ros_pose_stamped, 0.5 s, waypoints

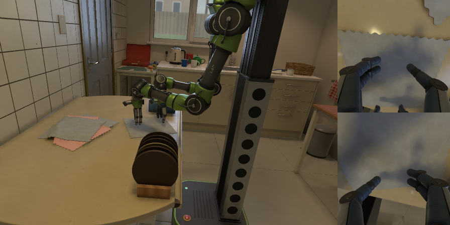R 365 -102 822, 0 0 -100, 40 -92 0, 57, tips 0 -37 146, 12 36 146, -12 37 146. L 511 -39 823, 0 0 -100, 40 -92 0, 56, tips 0 37 146, 12 -36 147, -12 -36 147. Base. Camera 273 1120 1342, 4 -93 -36, -100 -6 6
right_pose: {position: {x: 0.3652, y: -0.1024, z: 0.8225}, orientation: {x: 0.979, y: 0.204, z: -0.001, w: 0.002}}
right_gripper: {position: 0.0565}
right_thumb: {thumb_x: 0.0000, thumb_y: -0.0371, thumb_z: 0.1456}
right_index: {index_x: 0.0115, index_y: 0.0365, index_z: 0.1463}
right_middle: {middle_x: -0.0115, middle_y: 0.0366, middle_z: 0.1464}
left_pose: {position: {x: 0.5115, y: -0.0386, z: 0.8229}, orientation: {x: -0.979, y: -0.203, z: 0.001, w: 0.001}}
left_gripper: {position: 0.0556}
left_thumb: {thumb_x: 0.0000, thumb_y: 0.0369, thumb_z: 0.1458}
left_index: {index_x: 0.0115, index_y: -0.0357, index_z: 0.1466}
left_middle: {middle_x: -0.0115, middle_y: -0.0358, middle_z: 0.1467}
base: {forward: 0.0000, left: 0.0000, turn_left: 0.000}

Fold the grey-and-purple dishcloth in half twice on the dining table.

right_pose: {position: {x: 0.3659, y: -0.1030, z: 0.7939}, orientation: {x: 0.979, y: 0.204, z: 0.003, w: 0.002}}
right_gripper: {position: 0.0566}
right_thumb: {thumb_x: 0.0000, thumb_y: -0.0374, thumb_z: 0.1456}
right_index: {index_x: 0.0115, index_y: 0.0361, index_z: 0.1463}
right_middle: {middle_x: -0.0115, middle_y: 0.0369, middle_z: 0.1466}
left_pose: {position: {x: 0.5115, y: -0.0390, z: 0.7937}, orientation: {x: -0.979, y: -0.203, z: 0.001, w: 0.006}}
left_gripper: {position: 0.0561}
left_thumb: {thumb_x: 0.0000, thumb_y: 0.0374, thumb_z: 0.1457}
left_index: {index_x: 0.0115, index_y: -0.0359, index_z: 0.1465}
left_middle: {middle_x: -0.0115, middle_y: -0.0356, middle_z: 0.1465}
base: {forward: -0.0002, left: 0.0000, turn_left: 0.000}
